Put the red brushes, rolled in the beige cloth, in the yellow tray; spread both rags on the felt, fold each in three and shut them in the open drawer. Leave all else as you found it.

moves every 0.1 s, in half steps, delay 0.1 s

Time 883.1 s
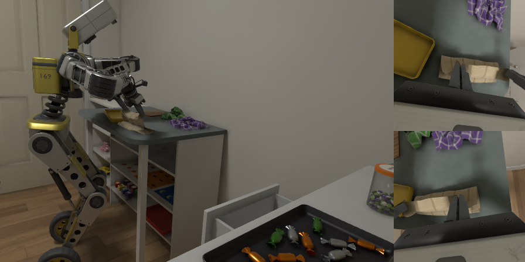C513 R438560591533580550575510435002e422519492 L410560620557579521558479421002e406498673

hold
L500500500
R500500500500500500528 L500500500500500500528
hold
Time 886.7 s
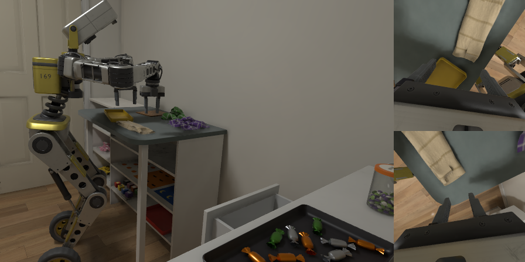C513 R452555578500600505591498540043e434510506 L408555630505600499436502423105e389497701

hold
L500500500
R500500500500500500500
hold
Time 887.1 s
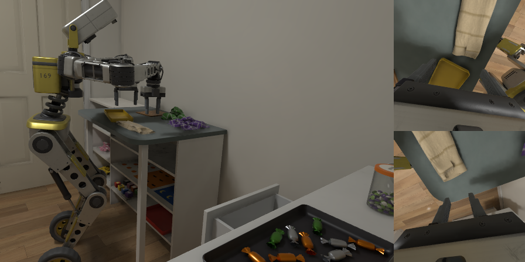C513 R453556577500600500587500550043e435509507 L407556631501600499427500432105e388497701

R502500500 L502500500
R506500501 L506500501 B498500500
R510500502 L509500504 B495500500
R513500505 L511500505 B492500500
R515498505 L515500505 B491500500
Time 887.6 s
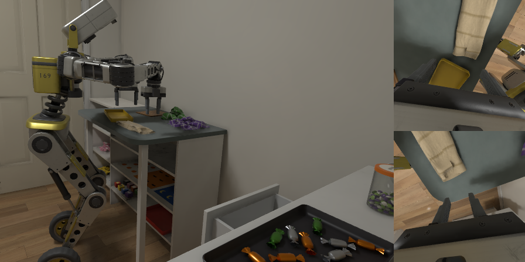C513 R453556577500600500587500550043e434509507 L408556631501600499427500432105e388497701

R519500506 L521500507 B489500500
R523500507 L523500507 B488500500
R527500508 L525500508 B486500500
R528500510 L527500508 B485500500
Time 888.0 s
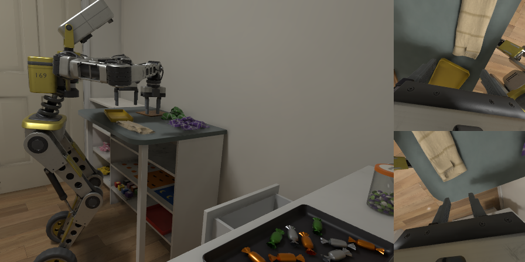C513 R453556577500600500587500550043e431509508 L407556631500600499427500432105e383498700

R528500510 L529500508 B485500500
R529500508 L528500510 B485500500
R531500509 L530500511 B484500500
R528500510 L531500509502500500500 B484500500
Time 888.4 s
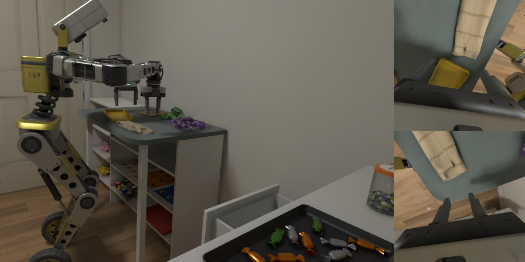C513 R453556577500600500587500550043e427509510 L407556631501600499427500432105e378498697

R526498510 L529498508 B484500500
R527500508 L527500508 B485500500
R525500508 L525500508 B487500500
R523500507 L521500507 B489500500
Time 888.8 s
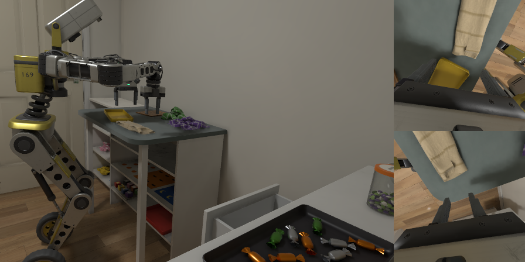C513 R453556576500600500587500550043e422509512 L407556631500600500427500432105e372499694

R521500507 L519500506 B490500500
R515500505 L515500505 B491500500
R511500505 L511500505 B493500500
R508500502 L510500502 B496500500
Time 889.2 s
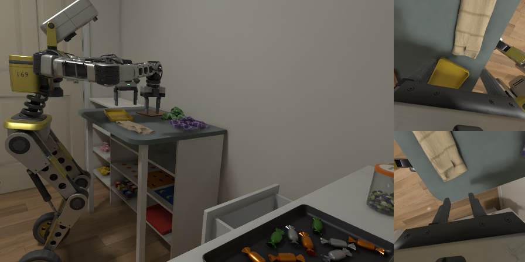C513 R452556576500600500587500550043e419509513 L407556631500600500427500432105e369499692

R506500501
R502500500
hold
hold
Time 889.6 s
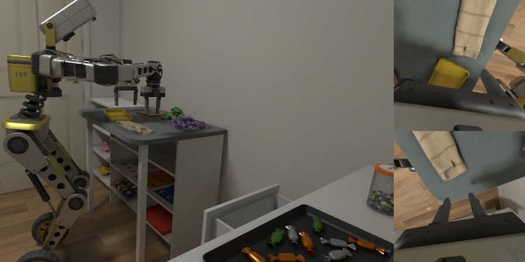C513 R453556576500600500587500550043e418509514 L407556631500600500427500432105e368499692

R480520514497492503513 L497520487497500503492
R461540528494484509525 L496538472494500509483
R451548534494480511500 L495548468492500510500
R452548532494480511512 L493548468492500510492
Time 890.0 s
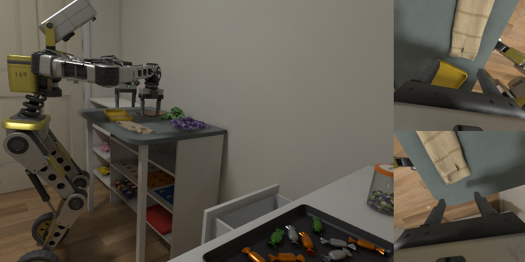C513 R449560579497600498584504555068e419511516 L407560628497600498427497432088e369502690

R452546532494478511500 L493548468492500510500
R454544531494480511500 L494544470492500508500
R471528518 L496526481495500505500
R490510506498496502500
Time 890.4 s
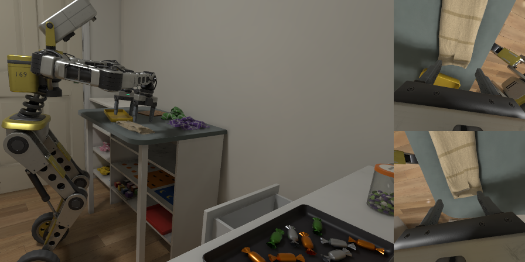C513 R440568585491599493575512565080e420516523 L406568622490599493427488432080e372509686

hold
L500500500
hold
hold
hold
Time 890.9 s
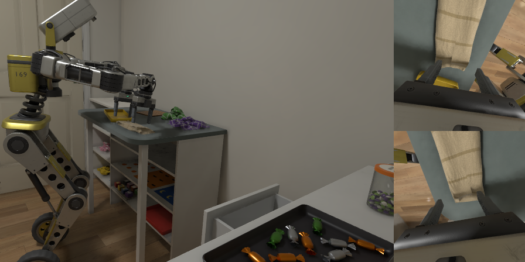C513 R437571587490599491572514567080e420516524 L405571621489599491428486433080e373510686

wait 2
R502516500 L498512500
R504532501502500500500 L494524499
R503540503 L493532496
R502536502 L493528496
